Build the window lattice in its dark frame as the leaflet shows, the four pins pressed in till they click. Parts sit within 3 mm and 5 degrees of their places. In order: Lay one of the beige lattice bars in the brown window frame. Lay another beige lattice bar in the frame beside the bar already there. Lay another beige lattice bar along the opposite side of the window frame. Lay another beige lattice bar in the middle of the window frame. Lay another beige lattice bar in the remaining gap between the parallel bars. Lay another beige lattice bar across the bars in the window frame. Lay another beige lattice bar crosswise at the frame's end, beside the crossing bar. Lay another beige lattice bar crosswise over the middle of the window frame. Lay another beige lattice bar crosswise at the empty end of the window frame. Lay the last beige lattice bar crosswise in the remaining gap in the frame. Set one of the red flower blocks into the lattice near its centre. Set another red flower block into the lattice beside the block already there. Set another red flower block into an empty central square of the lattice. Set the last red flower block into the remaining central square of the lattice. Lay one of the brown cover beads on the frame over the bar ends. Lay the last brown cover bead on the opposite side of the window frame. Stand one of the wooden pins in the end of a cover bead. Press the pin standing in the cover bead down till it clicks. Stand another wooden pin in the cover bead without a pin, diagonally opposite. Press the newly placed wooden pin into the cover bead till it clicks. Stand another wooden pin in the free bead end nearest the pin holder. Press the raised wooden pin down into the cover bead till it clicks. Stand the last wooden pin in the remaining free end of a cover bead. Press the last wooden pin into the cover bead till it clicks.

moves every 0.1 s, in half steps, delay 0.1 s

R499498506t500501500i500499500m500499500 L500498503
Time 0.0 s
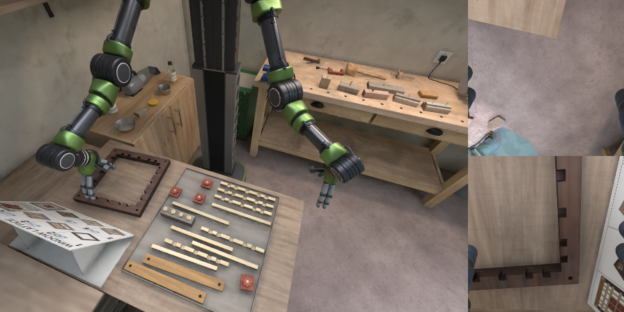C549 R375687369500600500478500402126t500425646i512574647m488574647e395601430 L596688366500600500522500598126t500575645i512426647m488426647e552616424

R495500507498502501500t500509500i500491500m500491500 L498500501496498498500
R489504509496508501500t500512500i500488500m500488500 L497502500489496496500
R482508509492514503500t500511500i500489500m500489500 L496504498481492492500
R476510511490518503500t500510499i500490499m500490499 L496502498474488490500
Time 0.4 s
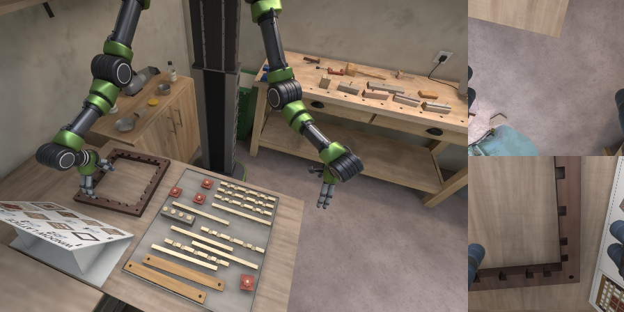C549 R374688369500600499476499403112t500435646i512564647m488564647e395602431 L596688365501600497521503598126t500575645i512426647m488426647e551617425

R470512516488520504500t500511500i500489500m500489500 L494500499470486488500
R466512519487524505500t500511500i500489500m500489500 L494496499466484489500
R464512523485526507500t500512500i500488500m500488500 L490492500463482488500
R467510523485528507500t500511500i500489500m500489500 L488484501460482488500
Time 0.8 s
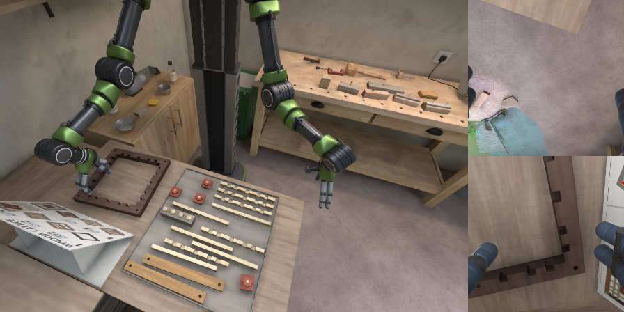C549 R368690371496600492464491407088t500447646i512552647m488552647e393608436 L595688364509597479513520597126t500575645i512426647m488426647e547623433

R467508526485528504500t500511500i500489500m500489500 L487478505460480488500
R468506527485528504500t500511500i500488500m500488500 L488470507461480490500
R468504530485528504500t500512500i500488500m500488500 L486464511461480492500
R471502531485528504500t500512500i500488500m500488500 L483456514461480492500
